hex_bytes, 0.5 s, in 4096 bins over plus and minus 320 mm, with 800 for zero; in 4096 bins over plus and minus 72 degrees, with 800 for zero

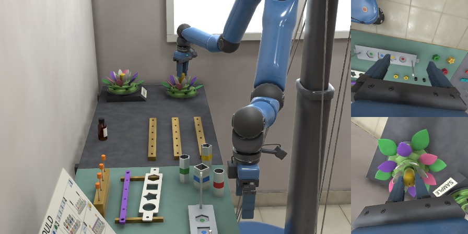R 22 797 2365, -7 100 6, -69 0 -73, 29. L 166 700 1051, 0 100 0, 2 0 -100, 94. Base. Camera 1729, -1 40 92, 100 1 0

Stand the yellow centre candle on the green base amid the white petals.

80A7FE83B800800800B7D800800800800800800000800800800
